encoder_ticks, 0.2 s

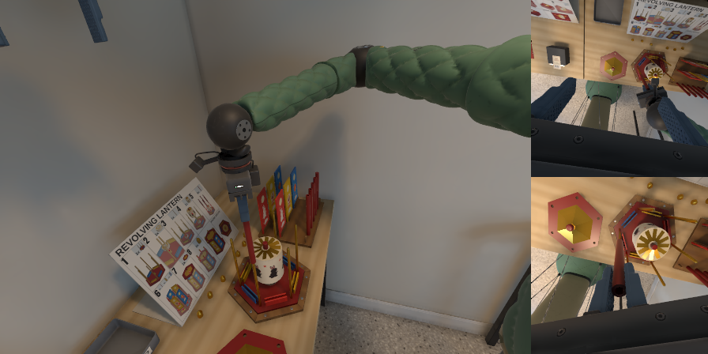R joints 93 58 -97 128 87 -85 38, 605 -227 368, 0 0 -100, 53 -85 0, 15. L joints 120 20 -93 89 -62 97 -110, 738 -64 746, 0 0 -100, 0 -100 0, 110. Torso joints 866. Base. Camera 350 162 710, 39 -79 -48, -92 -39 -9
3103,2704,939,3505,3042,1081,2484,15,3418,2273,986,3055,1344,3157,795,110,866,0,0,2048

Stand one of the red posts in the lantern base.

3066,2701,915,3498,2992,1114,2486,0,3416,2273,987,3056,1343,3156,796,110,868,0,0,2048
